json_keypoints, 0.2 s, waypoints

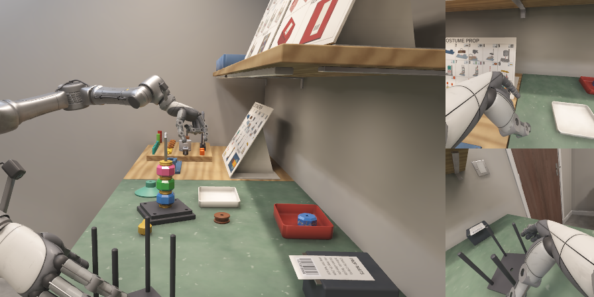R 387 -561 74, 78 19 -60, 24 -97 0, 104, tips 8 -19 128, 25 120 131, 6 121 130, -11 122 127. L 755 149 162, 7 -53 -84, -99 -12 0, 40, tips 12 -12 134, 16 -89 135, 7 -47 80, -11 -43 71. Base. Camera 352 -1077 360, 38 91 -18, 93 -38 3
{"right": {"points": [293.3, -584.0, 146.0, 372.1, -501.0, 74.5, 401.3, -621.2, 74.0], "thumb": [7.9, -18.7, 127.6], "index": [24.7, 119.6, 130.6], "middle": [6.4, 121.2, 130.2], "ring": [-11.0, 121.8, 126.9]}, "left": {"points": [747.0, 212.9, 263.0, 725.1, 145.6, 161.5, 784.8, 152.7, 161.8], "thumb": [12.3, -12.1, 134.0], "index": [16.3, -89.4, 135.5], "middle": [6.6, -47.4, 80.1], "ring": [-10.6, -43.2, 71.3]}, "base": [0.0, 0.0, 0.000]}

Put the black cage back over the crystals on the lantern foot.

{"right": {"points": [303.2, -581.1, 131.3, 381.9, -498.9, 58.8, 410.8, -618.8, 59.2], "thumb": [7.7, -14.5, 130.2], "index": [24.7, 117.1, 132.0], "middle": [6.4, 117.3, 132.6], "ring": [-11.0, 117.0, 129.2]}, "left": {"points": [747.0, 213.1, 262.9, 725.2, 145.7, 161.5, 784.6, 152.7, 161.8], "thumb": [12.8, -12.5, 134.1], "index": [16.8, -89.7, 135.5], "middle": [6.6, -47.4, 80.2], "ring": [-10.6, -43.2, 71.4]}}
